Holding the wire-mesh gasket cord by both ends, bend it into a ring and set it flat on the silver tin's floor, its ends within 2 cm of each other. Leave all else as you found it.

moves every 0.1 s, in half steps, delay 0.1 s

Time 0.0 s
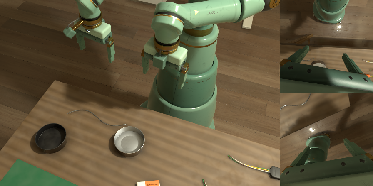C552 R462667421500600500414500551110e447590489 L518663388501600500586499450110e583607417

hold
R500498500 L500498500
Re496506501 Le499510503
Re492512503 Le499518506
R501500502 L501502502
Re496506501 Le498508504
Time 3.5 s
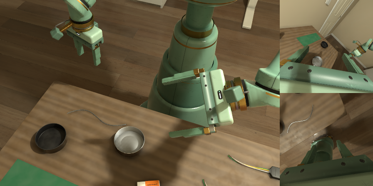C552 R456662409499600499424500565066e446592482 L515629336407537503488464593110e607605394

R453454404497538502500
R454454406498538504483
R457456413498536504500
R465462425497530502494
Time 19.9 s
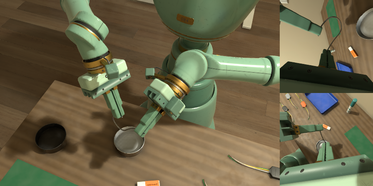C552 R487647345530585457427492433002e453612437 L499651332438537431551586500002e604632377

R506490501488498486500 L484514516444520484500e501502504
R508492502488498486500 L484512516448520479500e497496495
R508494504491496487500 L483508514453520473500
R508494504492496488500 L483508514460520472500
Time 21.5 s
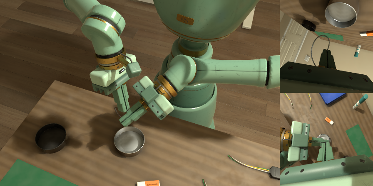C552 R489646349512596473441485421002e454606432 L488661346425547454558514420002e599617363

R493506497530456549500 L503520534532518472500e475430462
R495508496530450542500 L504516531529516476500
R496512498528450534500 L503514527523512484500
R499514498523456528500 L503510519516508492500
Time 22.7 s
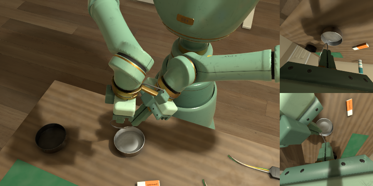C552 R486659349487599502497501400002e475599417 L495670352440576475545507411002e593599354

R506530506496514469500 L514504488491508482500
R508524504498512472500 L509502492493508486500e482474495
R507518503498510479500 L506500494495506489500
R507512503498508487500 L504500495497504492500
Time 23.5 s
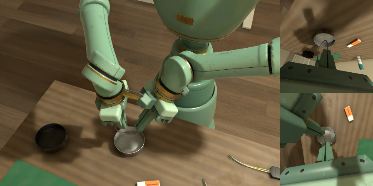C552 R488667350515599500485502401002e471604421 L498671349450582473539494408002e589593352

hold
R501500502
R501504502 L498500501
R503508501497500499500 L497504499499500498500
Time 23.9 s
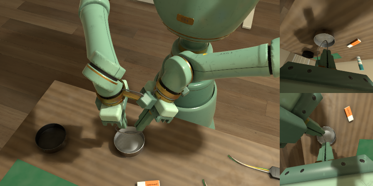C552 R488667350514599500485502401002e471604421 L498671349450582473539494408002e589593352

R506512501 L497506499
R504518502499502498500 L497510499497502499500
R504520502496502498500 L498512501
R503520501 L498516501
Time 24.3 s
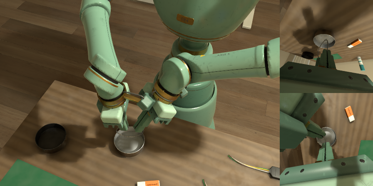C552 R489670350515599498484501401002e471606422 L497673349450582473538492408002e588594353

R501520502496502498500 L498516501497502499500
R500520500491504494500 L499518498494504499500
R499522496483504492500 L497520495493506497500
R498524489476508489500 L492520491488508496500
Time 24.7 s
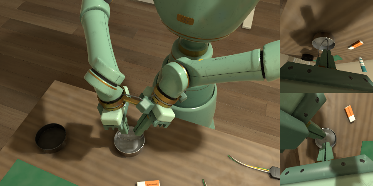C552 R489674350518598494483497402002e470609424 L497677348450582472536490407002e587596354

R496528486470512484500 L490522485485510496500
R496530483468512481500 L491522482484512494500
R496528483466510482500 L491522482484512494500
R497526488471510486500 L493518486485510496500
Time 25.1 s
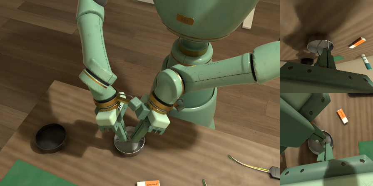C552 R488681346528591469473477406002e464617433 L495682345451581466527477406002e583599356

R499520491481508489500 L496516491489506498500
R499516496487504492500 L498514497494504499500
R500516500492502496500 L500514500497502499500
R501514502 L500512500
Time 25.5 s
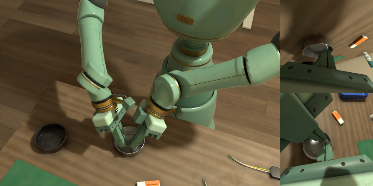C552 R488686345533584456467467412002e463623439 L494686343451579463522471407002e580602357

R501512502497500499500 L500510500500502500500
R501510502 L501510502
R501510502497502499500 L501510502497500499500e492502503
R500508500 L501506502497500499500e492500503
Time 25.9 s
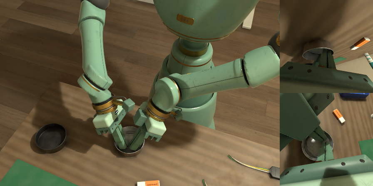C552 R488689345533582454466465412002e464625440 L494689343451579463521470407002e580603358

R500504500 L498504501
R503502501
L501500502
hold
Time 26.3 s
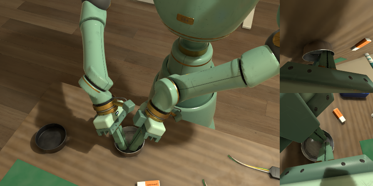C552 R488690345533582454466465413002e465625440 L494690343451579463521469407002e578604359

hold
hold
R500498500500500500510 L500500500500500500510
R500498500500500500507 L500500500500500500507
hold
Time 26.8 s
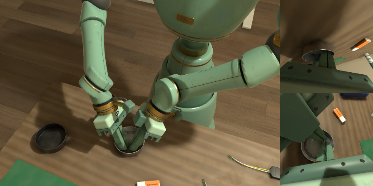C552 R488690345533582454466465413012e465625440 L494690343451579463521469407004e578604359

hold
R501496502 L501496502
R499494503 L502492503
R498488504 L505484504
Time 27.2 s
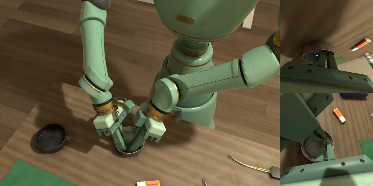C552 R488690345533582454466465413007e465625440 L494690343451579463521469407007e579603359

R497480507 L508476504
R494472509 L517466503
R492468510 L532456501
R495462511501500502500 L553452501
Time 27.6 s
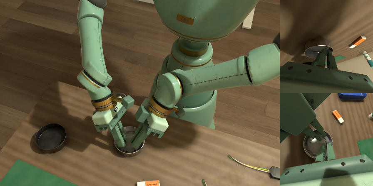C552 R487686346533582454466465413007e462625442 L495686344451579463521469407007e582600356

R500456514506500506500 L580448497
R512454518517498511500 L599444497e598452478
R528450520527498518500 L610444496e608448486
R536450522534500523500 L612446495500500500503e616452497
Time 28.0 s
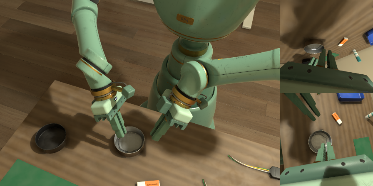C552 R487676349530586459467468411007e457622443 L512673344451579463521469407007e599592351

R540448524538500525500 L609450495e615456510
R540448524538500528505 L589458496502500499540
R537450523537500526500 L562472500
R529458519530500521540 L533484499
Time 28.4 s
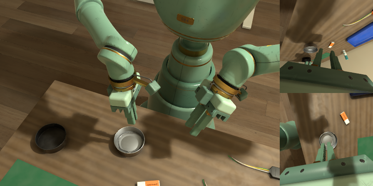C552 R496665354512598483471487405009e462612431 L535662342451579463521469407040e624582352

R519470511522500514538 L513494498
R510482508513498508500
R505492504505498504500
hold
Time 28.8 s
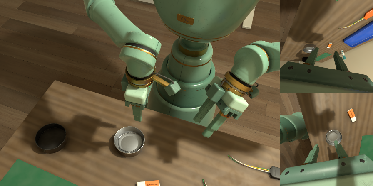C552 R500659357501600500472500404050e468605423 L540660342451579463521470407050e629581354

hold
hold
hold
hold
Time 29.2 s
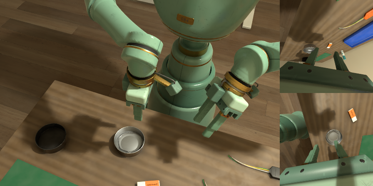C552 R500659357500600500472500404050e469604422 L540660342451579463521470407050e629581354

hold
hold
hold
hold
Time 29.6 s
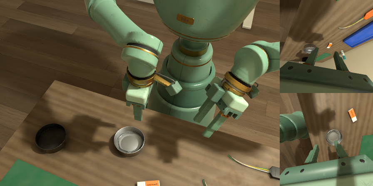C552 R500659357500600500473500404050e469604422 L540660342451579463521470407050e628581354

done
